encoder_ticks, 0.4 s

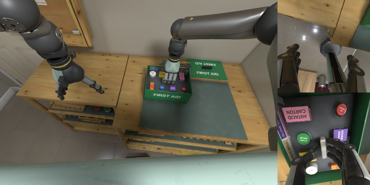R joints 102 23 -127 78 -63 21 -25, 595 -202 969, -8 1 -100, -98 17 8, 15, tips 0 -17 144, 23 15 147, 0 16 146, -23 16 147. L joints 133 45 -120 131 -72 23 -98, 409 210 1141, 0 0 -100, 0 -100 0, 126, tips 0 76 145, 23 -74 147, 0 -74 147, -23 -74 147. Torso joints 833. Base. Camera 127 -3 1546, 55 -3 -84, -4 -100 0
3212,2315,605,2938,1332,2290,1760,15,0,-17,144,23,15,147,0,16,146,-23,16,147,3556,2560,681,3543,1229,2307,936,126,0,76,145,23,-74,147,0,-74,147,-23,-74,147,833,0,0,2048

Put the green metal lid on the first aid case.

3261,2323,621,2957,1290,2318,1757,20,0,-20,145,23,19,147,0,18,146,-23,18,147,3556,2560,681,3543,1229,2307,936,126,0,76,145,23,-74,147,0,-74,147,-23,-74,147,833,0,0,2048
